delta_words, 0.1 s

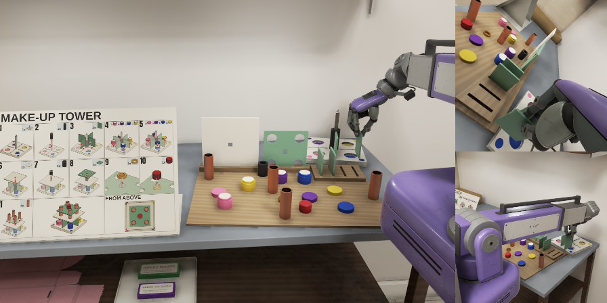R 401 423 1129, 0 100 9, -100 -1 8, 1, tips 15 39 122, 24 55 121, 7 54 123, -8 28 65, -17 31 57. Base. Camera 538, 0 39 92, 100 1 0

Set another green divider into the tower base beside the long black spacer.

R right 20 away 65 tipnear 1 cw 2 close 1t502513495i499494498m499492496r500500499l500500501 B500500500
